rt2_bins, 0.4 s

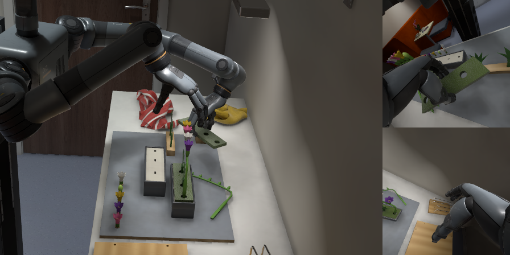R 561 -230 441, 0 0 -100, 100 0 0, 96, tips 17 -13 122, 29 106 123, 6 107 125, -18 107 121. L 573 224 156, 1 1 -100, 67 74 1, 52, tips 17 -12 124, 27 -81 124, 6 -81 124, -13 -42 57. Base. Camera 752 -1475 1092, -11 87 -48, 98 18 9

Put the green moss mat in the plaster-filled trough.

0 128 128 128 128 128 128 0 128 128 128 128 128 128 128 128 128 128 128 128 118 116 151 129 128 226 156 128 128 128 128 128 128 128 128 128 128 128 128 128 128 128
